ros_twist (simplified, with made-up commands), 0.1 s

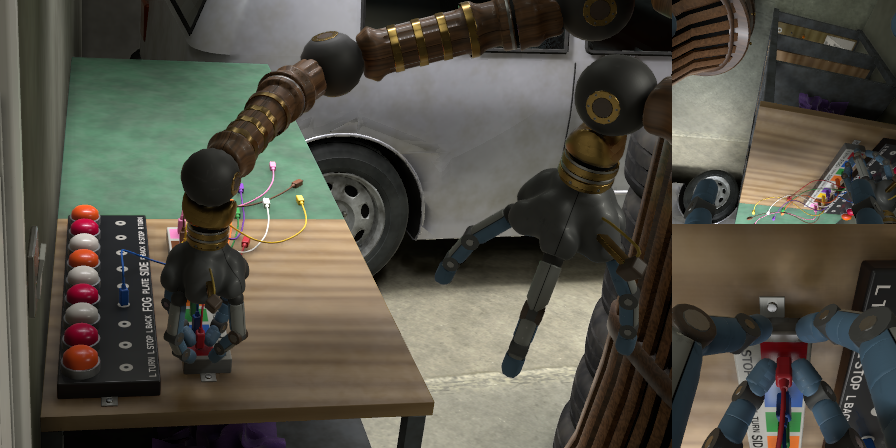R 736 -5 50, 0 -6 -100, 71 -70 4, 31, tips 0 -27 179, 26 0 179, -4 24 177, -24 4 177. L 395 368 322, 5 -20 -98, 53 83 -15, 195, tips 0 110 179, 110 0 179, 0 -110 179, -110 0 179. Base. Camera 891 1336 885, -23 -88 -42, -97 21 10

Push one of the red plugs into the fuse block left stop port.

right_twist: {linear: {x: 0.000, y: 0.000, z: 0.000}, angular: {x: 0.00, y: 0.00, z: 0.00}}
right_gripper: {position: 0.029}
right_thumb: {thumb_x: 0.000, thumb_y: -0.014, thumb_z: 0.000}
right_index: {index_x: 0.019, index_y: 0.000, index_z: 0.000}
right_middle: {middle_x: 0.010, middle_y: 0.021, middle_z: 0.004}
right_ring: {ring_x: -0.020, ring_y: -0.005, ring_z: 0.006}
left_twist: {linear: {x: 0.000, y: 0.000, z: 0.000}, angular: {x: 0.00, y: 0.00, z: 0.00}}
left_gripper: {position: 0.195}
left_thumb: {thumb_x: 0.000, thumb_y: 0.000, thumb_z: 0.000}
left_index: {index_x: 0.000, index_y: 0.000, index_z: 0.000}
left_middle: {middle_x: 0.000, middle_y: 0.000, middle_z: 0.000}
left_ring: {ring_x: 0.000, ring_y: 0.000, ring_z: 0.000}
cmd_vel: {linear: {x: 0.000, y: 0.000}, angular: {z: 0.00}}
